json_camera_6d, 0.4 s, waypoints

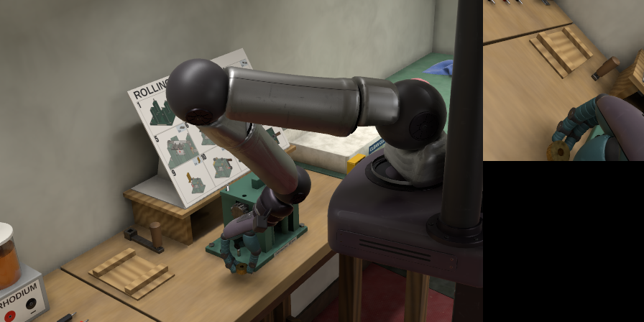R 0 226 1323, 6 91 42, -92 -11 38, 18, tips 15 29 124, 23 62 125, 6 61 125, -10 43 56, -22 42 51. Camera 798, -6 -91 -42
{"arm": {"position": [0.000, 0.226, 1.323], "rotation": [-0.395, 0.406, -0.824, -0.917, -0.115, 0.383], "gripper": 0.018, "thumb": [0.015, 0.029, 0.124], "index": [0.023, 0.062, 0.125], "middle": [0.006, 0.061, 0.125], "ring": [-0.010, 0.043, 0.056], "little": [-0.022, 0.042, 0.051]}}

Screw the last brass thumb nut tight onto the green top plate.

{"arm": {"position": [-0.007, 0.168, 1.311], "rotation": [0.044, 0.418, -0.907, -0.997, 0.078, -0.013], "gripper": 0.004, "thumb": [0.017, 0.049, 0.118], "index": [0.022, 0.051, 0.122], "middle": [0.006, 0.052, 0.121], "ring": [-0.010, 0.043, 0.055], "little": [-0.021, 0.042, 0.051]}}
